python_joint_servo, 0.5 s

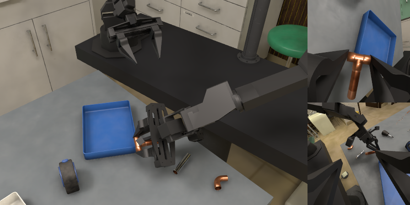R joints 53 -10 121 48 12 130, 314 -83 236, 40 78 -49, 88 -47 -3, 62. L joints 43 35 78 40 40 166, 446 2 76, 10 -64 -76, -55 -67 50, 38. Camera 815 356 663, -58 -48 -66, -64 77 0
right.servo_j([0.925, -0.170, 2.120, 0.844, 0.202, 2.261])
right.gripper.move(0.062)
left.servo_j([0.743, 0.617, 1.363, 0.693, 0.697, 2.892])
left.gripper.move(0.038)

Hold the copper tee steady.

right.servo_j([0.974, -0.125, 2.101, 1.079, -0.004, 2.381])
right.gripper.move(0.057)
left.servo_j([0.776, 0.603, 1.415, 0.956, 0.612, 2.884])
left.gripper.move(0.028)
